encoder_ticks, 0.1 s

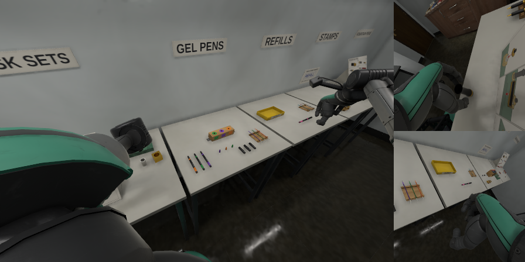R joints 81 -5 -21 26 14 -68 9, 728 -92 267, 0 -1 -100, 100 9 0, 26, tips 16 19 107, 16 76 108, 6 43 75, -10 40 66, -22 39 60. L joints 65 32 126 116 -86 -53 44, -173 541 60, 0 0 -100, 98 19 0, 38, tips 15 -20 124, 23 -73 125, 6 -74 125, -10 -40 66, -21 -39 60. Torso joints 360. Base. Head 35 38. Camera 84 50 580, 63 45 -63, 57 -82 -2
2971,1990,1810,2348,2208,1273,2154,26,16,19,107,16,76,108,6,43,75,-10,40,66,-22,39,60,2788,2414,3481,3364,1073,1447,2549,38,15,-20,124,23,-73,125,6,-74,125,-10,-40,66,-21,-39,60,360,0,0,2048,2446,2476

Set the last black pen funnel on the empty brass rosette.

2971,1990,1810,2348,2208,1273,2154,27,16,18,107,16,76,108,6,43,74,-10,40,66,-21,39,60,2788,2414,3481,3365,1073,1446,2548,30,15,-24,124,23,-69,125,6,-70,125,-10,-40,66,-22,-39,60,360,0,0,2048,2446,2475
